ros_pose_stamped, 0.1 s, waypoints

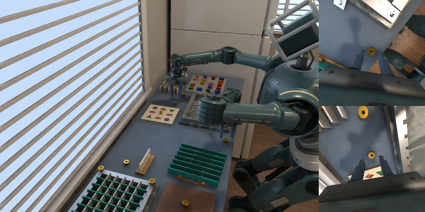R 597 -190 66, 0 0 -100, -99 13 0, 40. L 273 83 43, 0 0 -100, -95 -31 0, 40. Base. Camera 234 1137 799, 28 -81 -51, -95 -32 -1
right_pose: {position: {x: 0.5973, y: -0.1899, z: 0.0660}, orientation: {x: 0.660, y: -0.752, z: -0.001, w: 0.001}}
right_gripper: {position: 0.0396}
left_pose: {position: {x: 0.2735, y: 0.0833, z: 0.0434}, orientation: {x: -0.809, y: 0.588, z: 0.000, w: 0.001}}
left_gripper: {position: 0.0396}
base: {forward: 0.0000, left: 0.0000, turn_left: 0.000}

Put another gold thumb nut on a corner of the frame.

right_pose: {position: {x: 0.5967, y: -0.1893, z: 0.0201}, orientation: {x: 0.654, y: -0.757, z: 0.000, w: 0.001}}
left_pose: {position: {x: 0.2736, y: 0.0832, z: 0.0434}, orientation: {x: -0.807, y: 0.591, z: 0.000, w: 0.001}}
base: {forward: 0.0001, left: 0.0001, turn_left: 0.000}
